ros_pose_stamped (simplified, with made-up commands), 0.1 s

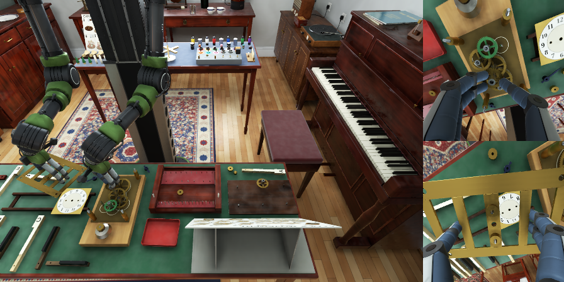R 446 -230 948, 0 0 -100, 40 92 0, 109, tips 0 -63 146, 12 63 147, -12 63 147. L 484 5 938, 3 5 -100, -44 -89 -5, 19, tips 0 19 146, 12 -17 147, -12 -17 147. Base. Camera 980 401 1655, -71 0 -71, 1 100 -1
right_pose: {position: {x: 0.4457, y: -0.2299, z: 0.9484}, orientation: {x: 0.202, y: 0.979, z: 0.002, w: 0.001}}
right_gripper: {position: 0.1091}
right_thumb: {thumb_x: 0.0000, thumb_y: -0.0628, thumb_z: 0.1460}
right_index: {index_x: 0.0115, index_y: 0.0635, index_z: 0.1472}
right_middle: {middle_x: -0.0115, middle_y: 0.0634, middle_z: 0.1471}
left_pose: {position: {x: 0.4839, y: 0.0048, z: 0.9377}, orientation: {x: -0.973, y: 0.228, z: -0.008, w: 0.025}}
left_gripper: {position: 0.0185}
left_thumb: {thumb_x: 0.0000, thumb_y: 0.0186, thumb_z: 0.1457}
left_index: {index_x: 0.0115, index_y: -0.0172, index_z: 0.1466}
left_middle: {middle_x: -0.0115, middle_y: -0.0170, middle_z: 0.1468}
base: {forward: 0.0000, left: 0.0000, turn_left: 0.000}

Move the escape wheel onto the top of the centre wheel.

right_pose: {position: {x: 0.4455, y: -0.2298, z: 0.9501}, orientation: {x: 0.202, y: 0.979, z: 0.002, w: 0.001}}
right_gripper: {position: 0.0942}
right_thumb: {thumb_x: 0.0000, thumb_y: -0.0285, thumb_z: 0.1470}
right_index: {index_x: 0.0115, index_y: 0.0366, index_z: 0.1492}
right_middle: {middle_x: -0.0115, middle_y: 0.0356, middle_z: 0.1492}
left_pose: {position: {x: 0.4842, y: 0.0052, z: 0.9533}, orientation: {x: -0.973, y: 0.228, z: -0.008, w: 0.025}}
left_gripper: {position: 0.0187}
left_thumb: {thumb_x: 0.0000, thumb_y: 0.0185, thumb_z: 0.1459}
left_index: {index_x: 0.0115, index_y: -0.0170, index_z: 0.1467}
left_middle: {middle_x: -0.0115, middle_y: -0.0168, middle_z: 0.1468}
base: {forward: 0.0000, left: 0.0001, turn_left: 0.000}
